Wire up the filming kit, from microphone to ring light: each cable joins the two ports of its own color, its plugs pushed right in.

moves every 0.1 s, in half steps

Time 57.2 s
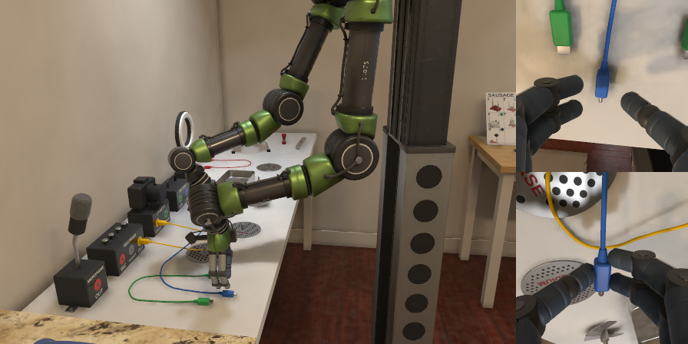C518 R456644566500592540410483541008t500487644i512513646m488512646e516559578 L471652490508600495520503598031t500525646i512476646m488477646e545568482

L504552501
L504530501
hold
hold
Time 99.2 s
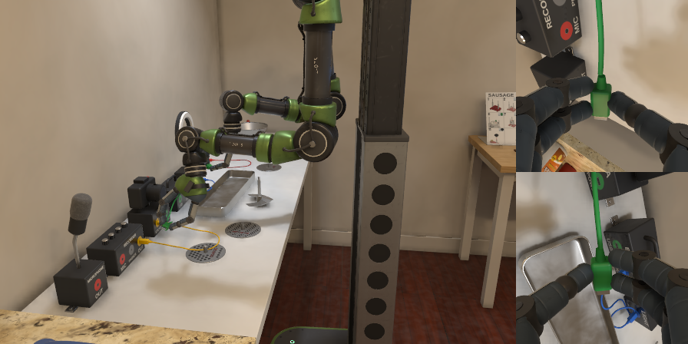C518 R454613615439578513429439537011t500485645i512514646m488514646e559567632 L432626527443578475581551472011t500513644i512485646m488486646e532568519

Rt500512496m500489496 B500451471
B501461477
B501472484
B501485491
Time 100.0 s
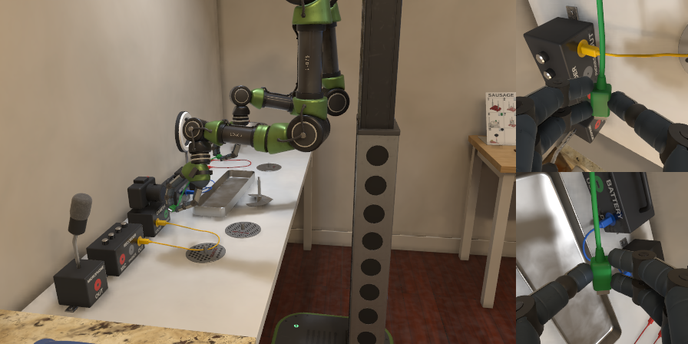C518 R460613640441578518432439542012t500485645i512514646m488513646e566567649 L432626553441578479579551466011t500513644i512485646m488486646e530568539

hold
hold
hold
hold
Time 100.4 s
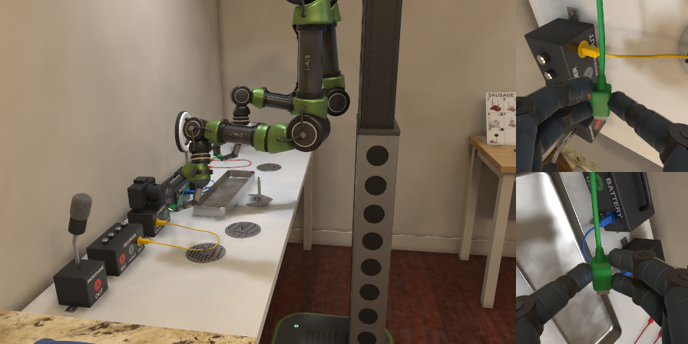C518 R460613641441578518432439542012t500485645i512514646m488513646e566567649 L432626554441578479579551466011t500513644i512485646m488486646e530568539

hold
L501500498500502500500
R500498500 L500502508499510498500
R498498506502500501500 L500504523497520495500
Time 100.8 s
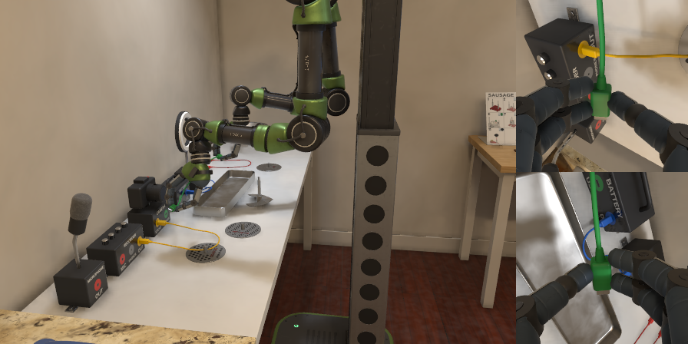C518 R460613641441578518432439542012t500485645i512514646m488513646e566567650 L432626554441578480579550465011t500513644i512485646m488486646e530568539

R495498511504498499500 L499510546494540492500
R492496514 L498518564493558488500
R489496518506496500500 L498524577490572485500
R488494519506496500500 L501528582489578482500
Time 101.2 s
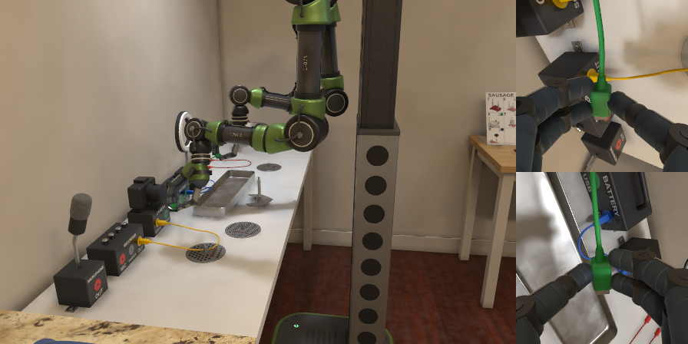C518 R459613642441578519432439540012t500485645i512514646m488513646e565568649 L431628561441580489572546448011t500513644i512485646m488486646e529568539

R486494521508498500500 L506528581487580482500
R485494523509498498500 L510530580485580481500
R484494525509498498500 L510532578483580480500t500483493
R486494527509496498500 L512534574481578480500
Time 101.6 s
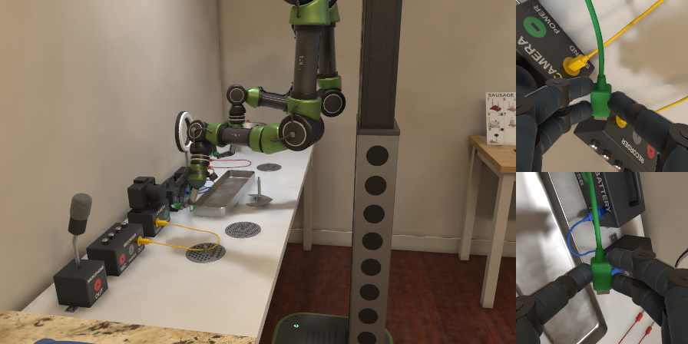C518 R456612646441578521431437536012t500485645i512514646m488513646e562568649 L432634575451587508544533417011t500513644i512485646m488486646e525568541

R484492527509496498500 L513538570481578480500
R483490530511496499500 L511540568479576479500
R480490534511496497500 L506542564479576479500
R480488540514496496500 L498546562477574479500
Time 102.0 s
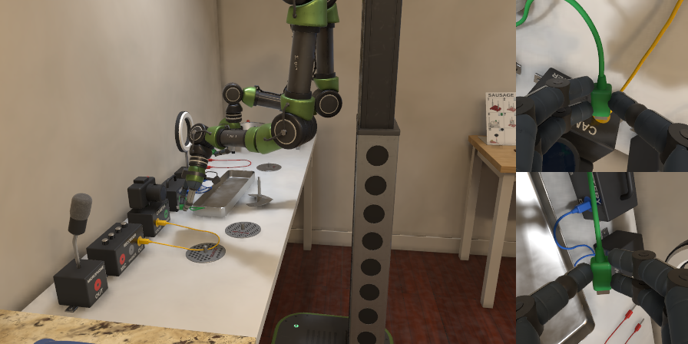C518 R453611651441577524430436532012t500485645i512514646m488513646e559568648 L433640586466593516510520403011t500514645i512485646m488486646e520568545

R476486547514494494500 L481550559477570479500
R474484555516494494500 L465554556478562481500
R477486551514496494500 L456546543485546487500
R482488541512496495500 L458534529490528493500
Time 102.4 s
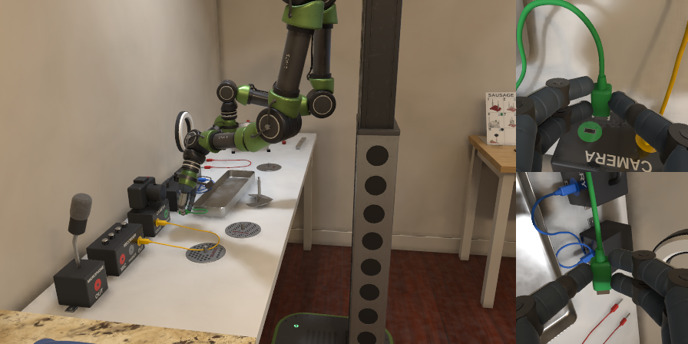C518 R449609658443577528427436524012t500485645i512514646m488513646e553568648 L430648595481597514477510403011t500514645i512485646m488486646e509565554

R491492524 L471520514
R497492512
hold
hold
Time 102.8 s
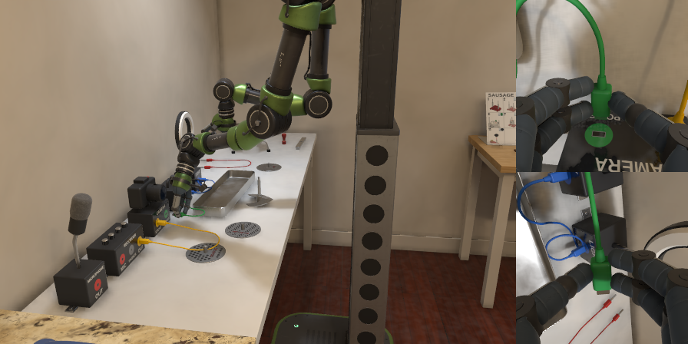C518 R447608662444577530425437522012t500485645i512514646m488513646e551568648 L426651597483598513472508404011t500514645i512485646m488486646e505564558

L502498499
hold
L500498500t500480491i500518492m500520491
L491500504499500502500t500476488i500521490m500522489
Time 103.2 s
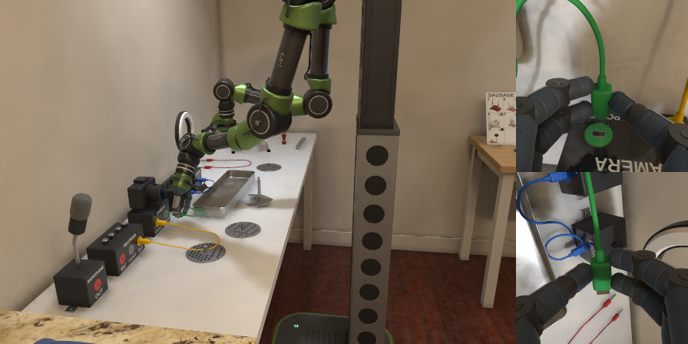C518 R447608662444577530425437522012t500485645i512514646m488513646e551568648 L426651597483598513472508404011t500514645i512485646m488486646e504564558

L481500507m500523489
L474502509499500504500
L470500510499498504500i500521490
L474500509
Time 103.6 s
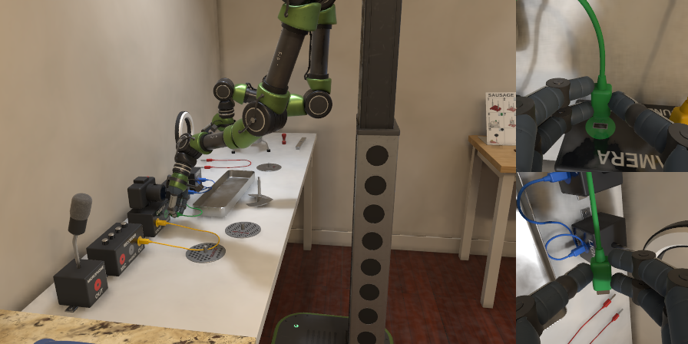C518 R447608662444577530426437522012t500485645i512514646m488513646e551568648 L422651598481598512472507404011t500514645i512485646m488486646e501562560

L480498505
L484498504
L487498502
L487498502
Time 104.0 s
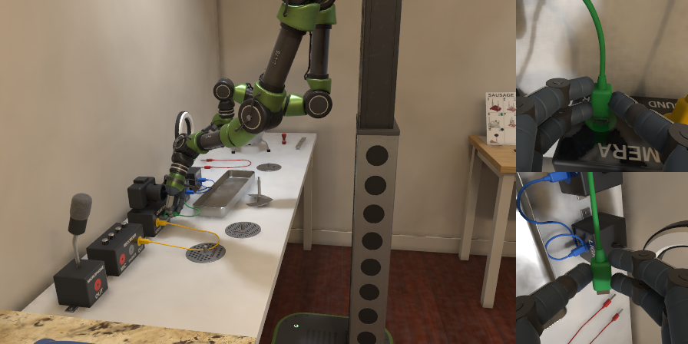C518 R448608662444577530426437522012t500485645i512514646m488513646e551568648 L419651599481598512473506404011t500514645i512485646m488486646e498561562

L487498502
hold
L489498503
hold
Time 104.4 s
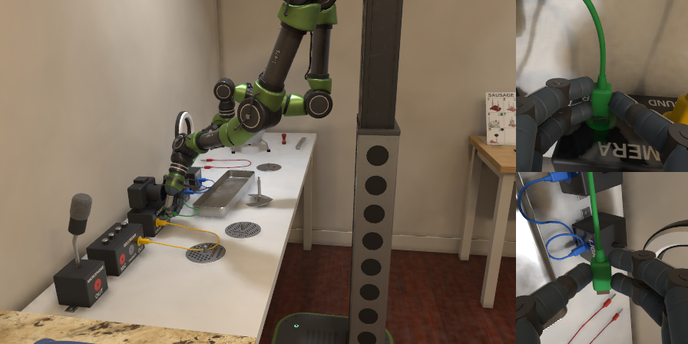C518 R448608662443577530426437522012t500485645i512514646m488513646e551568648 L419651599482598512473506404011t500513645i512485646m488486646e497560563

hold
hold
L480496505t500472484i500525488m500526487
L471494506t500466478i500530484m500531482
L464494508t500465478m500532482
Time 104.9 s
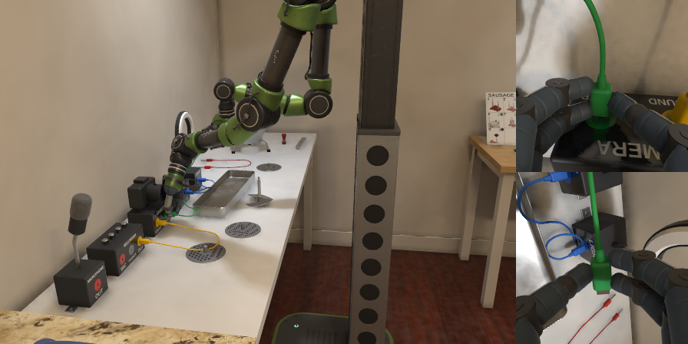C518 R448608662443577530426437522012t500485645i512514646m488513646e551568648 L418651599482598511473506404010t500513644i512485646m488486646e496560563

L460492509t500464475m500531483
hold
L471494506
L486496504
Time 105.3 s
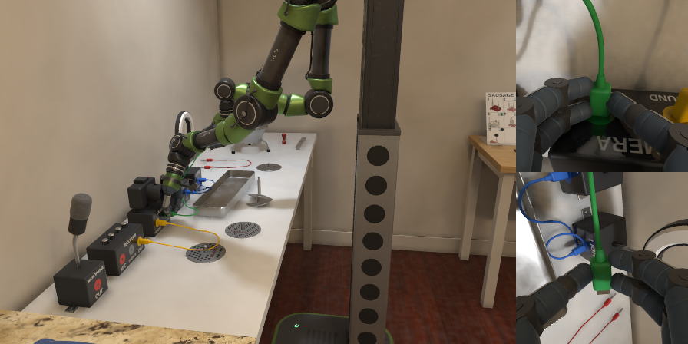C518 R448607662443577530426437522012t500485645i512514646m488513646e551568648 L417651599483598511473506404010t500512643i512484646m488486646e494558564

Rt500514495 L499498502
L502498501
hold
hold
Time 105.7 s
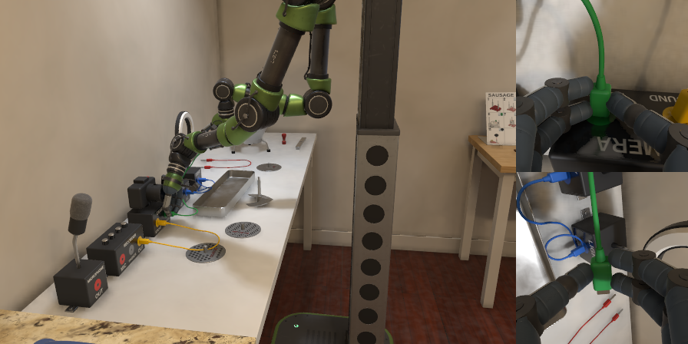C518 R447608662444577530425437522012t500485645i512514646m488514646e551568648 L417651599482598512473506404010t500512643i512485646m488486646e496560563

hold
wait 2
L500498500t500472483i500524489m500525488
L502500501t500490496i500509497m500509497
Lt500501500i500499500m500499500
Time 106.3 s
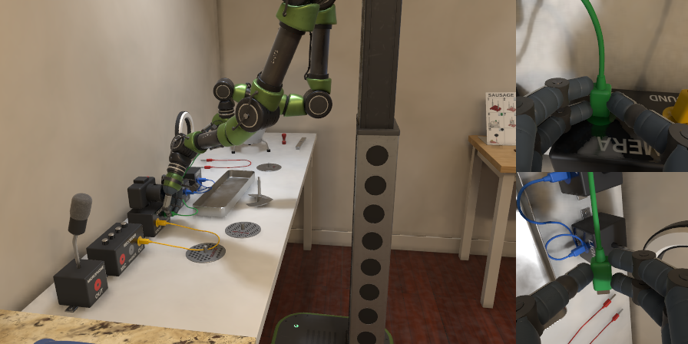C518 R447608662444577530426437522012t500485645i512514646m488514646e551568648 L417651599481597512473506404011t500513644i512484646m488485646e496560563

L504498499t500502500i500498500m500498500
R499502496502496499500 L509494496t500503500i500497500m500497500
R497508489505488497500 L514486494t500503500i500496500m500496500
R490516476508472494500 L524476488t500508501i500494500m500493500
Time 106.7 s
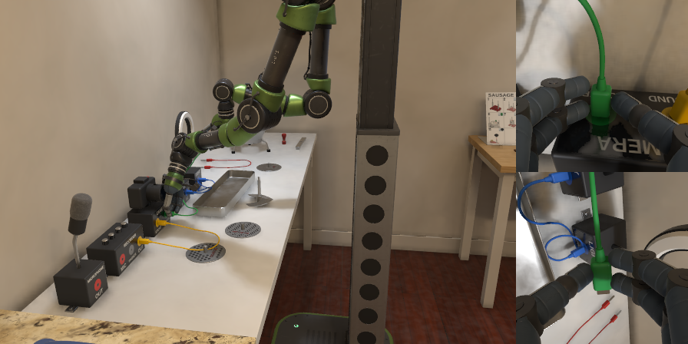C518 R447609661443577529424437519012t500485645i512514646m488514646e551568648 L418650599481597512473506404019t500517644i512481646m488482647e498560562

R485526464511458491500 L533466480501498502500
R481538451517442486500 L538460471501496502500t500506501
R479546442520432483500 L538458461503494505500
R481554436521424479500 L534460454503492505500
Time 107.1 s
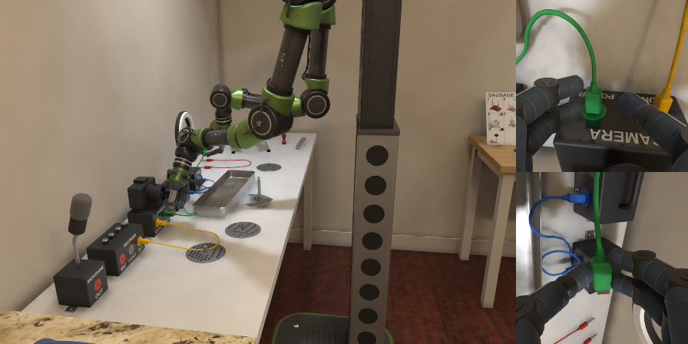C518 R444614654442579519419443490012t500485645i512514646m488514646e549568647 L424645595479597512475507403030t500523645i512477646m488477647e505564557

R484558435521422477500 L532464447504490507500
R488560436522420475500 L526468441504488507500t500501500
R491560437521422473500 L523472436504486509500
R495562440521422471500 L519474428503484511500
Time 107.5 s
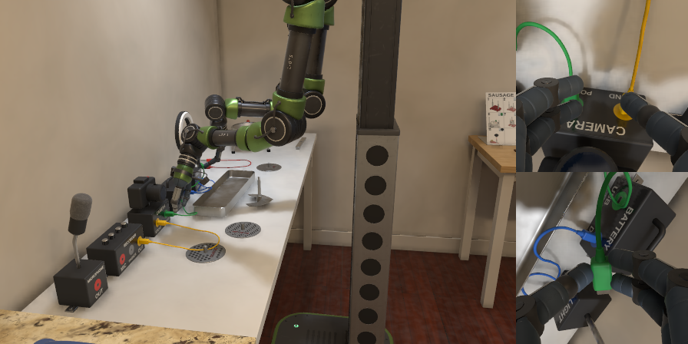C518 R442624644448585505424457451011t500485645i512514646m488514646e544568646 L427640586474596513480508402031t500524645i512476646m488476647e514567549

R497562445522424469500 L516476423502482513500
R498564449524424467500 L512478416504480516500
R498564451524424467500 L510482409504478516500
R494566457525426466500 L509484398505474518500
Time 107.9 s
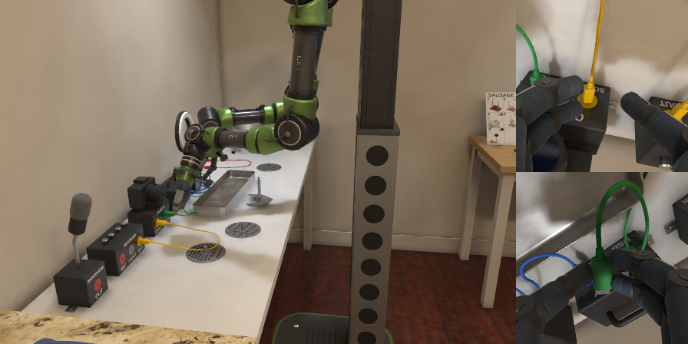C518 R441634636463593497445476420011t500485645i512514646m488514646e537567644 L429637573466593512490509401031t500524645i512476646m488476647e523568543

R488566461523428465500 L507488390504470522500
R473568471522432467500 L507490375503468526500
R462568481519440470500t500515493i500487495m500488495 L507494369503466526500
R457556491515456477500t500517492i500486494m500486494 L507496390501470523500
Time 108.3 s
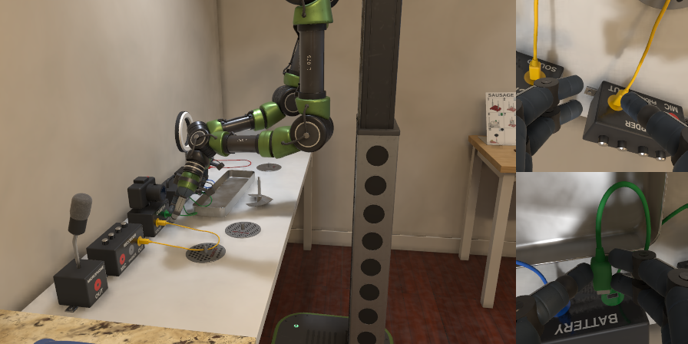C518 R437645631481598499474494404011t500485645i512514646m488514646e525564639 L429635554453588507506511401031t500524645i512476646m488476647e533568538

R461540499508474486500t500519491i500484494m500485494 L506498423501478517500
R474520503 L504498457
R486508504t500519491i500485494
R495502503500498500500t500514494i500489496m500489496
